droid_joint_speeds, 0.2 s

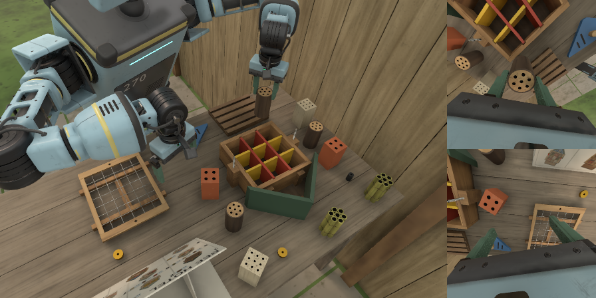R joints 130 45 -95 117 101 -90 72, 437 -182 1000, 0 0 -100, 0 -100 0, 110. L joints 135 46 -99 113 103 -90 -10, 457 208 1017, 1 1 -100, -97 -25 -1, 53. Torso joints 413. Base. Camera 827 -477 1651, -39 50 -77, 77 64 2

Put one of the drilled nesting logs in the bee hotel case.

[0.00, 0.00, 0.00, 0.00, 0.00, 0.00, 0.00, 0.00, 0.00, 0.00, 0.00, 0.00, 0.00, 0.00, 0.00, 0.61, 0.000, 0.076, 0.101, -0.56]
